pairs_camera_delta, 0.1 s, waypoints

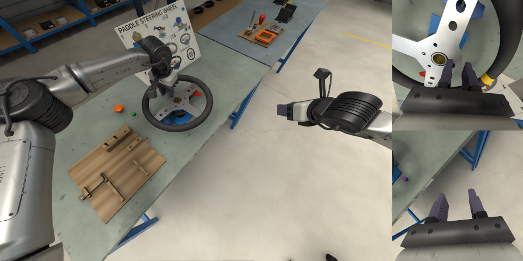R 329 -79 470, -13 -22 97, 98 -18 9, 44. L -123 -164 563, 0 45 89, -91 -36 18, 22. Base. Head 0 63. Camera 566, 0 -45 -89

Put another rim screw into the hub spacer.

R: position x=+0 y=+0 z=+0 rotation rx=+0.0 ry=+0.3 rz=+0.5 | L: position x=-39 y=+21 z=-18 rotation rx=-0.3 ry=-7.5 rz=-14.6 | base forward=+0 left=+0 turn_left=+0.0
